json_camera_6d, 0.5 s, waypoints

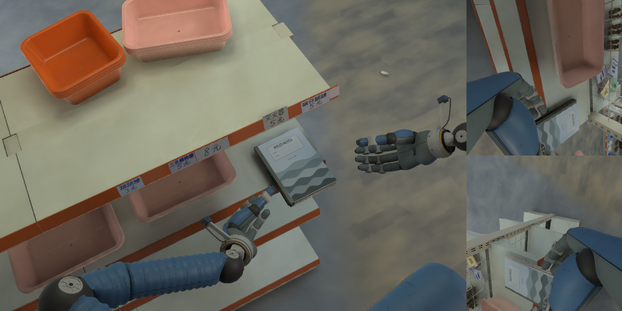R 419 -23 1595, -98 6 19, 20 27 94, 94, tips 27 13 198, 37 132 200, 7 134 200, -22 133 194. L 84 132 1514, 59 -66 47, 32 -35 -88, 93, tips 26 -15 198, 37 -133 200, 7 -135 199, -22 -133 193. Camera 1523, -8 -53 -85
{"right": {"position": [0.419, -0.023, 1.595], "rotation": [-0.003, -0.960, 0.279, 0.201, 0.272, 0.941], "gripper": 0.094, "thumb": [0.027, 0.013, 0.198], "index": [0.037, 0.132, 0.200], "middle": [0.007, 0.134, 0.200], "ring": [-0.022, 0.133, 0.194]}, "left": {"position": [0.084, 0.132, 1.514], "rotation": [-0.747, -0.665, 0.000, 0.316, -0.355, -0.880], "gripper": 0.093, "thumb": [0.026, -0.015, 0.198], "index": [0.037, -0.133, 0.200], "middle": [0.007, -0.135, 0.199], "ring": [-0.022, -0.133, 0.193]}}

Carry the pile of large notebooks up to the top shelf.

{"right": {"position": [0.415, 0.045, 1.692], "rotation": [-0.033, -0.871, 0.490, 0.100, 0.485, 0.869], "gripper": 0.078, "thumb": [0.026, 0.021, 0.198], "index": [0.037, 0.124, 0.200], "middle": [0.007, 0.125, 0.200], "ring": [-0.022, 0.126, 0.194]}, "left": {"position": [0.110, 0.193, 1.627], "rotation": [-0.796, -0.516, 0.316, -0.014, -0.507, -0.862], "gripper": 0.077, "thumb": [0.026, -0.023, 0.198], "index": [0.037, -0.124, 0.200], "middle": [0.007, -0.126, 0.199], "ring": [-0.022, -0.125, 0.193]}}
